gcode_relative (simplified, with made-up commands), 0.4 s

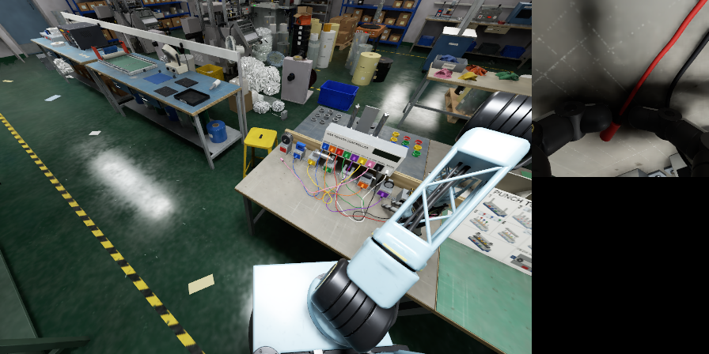R 411 -562 5, 10 -21 -97, 98 21 5, 15, tips 0 -20 157, 30 125 157, 0 18 160, -30 125 157. Base. Camera 17 199 902, 65 -3 -76, -5 -100 0

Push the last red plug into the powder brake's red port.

G91 G1 X0.0 Y0.0 Z0.0 A0.0 B0.0 C0.0 S2.7
M100 (thumb) 0.0 1.6 0.9
M100 (middle) 0.0 -4.9 0.1
